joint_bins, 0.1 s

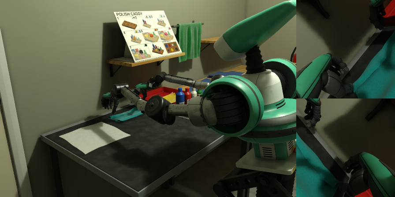R joints 85 6 -43 35 37 -43 0, 831 -109 857, 31 0 -95, 91 30 29, 30, tips 15 24 124, 21 70 125, 4 70 125, -13 70 122, -28 72 110. L joints 85 4 -39 33 36 -43 -4, 832 97 857, 31 0 -95, -90 33 -29, 31, tips 15 -24 125, 21 -70 125, 4 -70 126, -13 -71 122, -27 -73 109. Torso joints 160. Base. Camera -302 976 1365, 66 -69 -30, -73 -69 -3

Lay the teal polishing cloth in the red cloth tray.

127 129 128 130 128 127 129 82 128 128 128 128 128 128 128 128 128 128 128 128 128 128 128 127 129 128 130 127 127 129 84 128 128 128 128 128 128 128 128 128 128 128 128 128 128 128 128 128 128 128
